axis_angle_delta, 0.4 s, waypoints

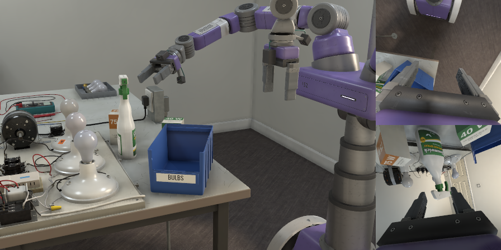R 646 -311 239, 79 49 -38, -51 86 5, 60. L 414 115 261, 0 0 -100, 0 100 0, 94. Camera 1054 1058 518, -35 -89 -30, -93 37 -1

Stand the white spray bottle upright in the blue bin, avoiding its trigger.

right position: 2.9 1.2 -1.4; rotation: 0.29 -0.90 0.33 10.1
left position: 0.0 0.0 0.0
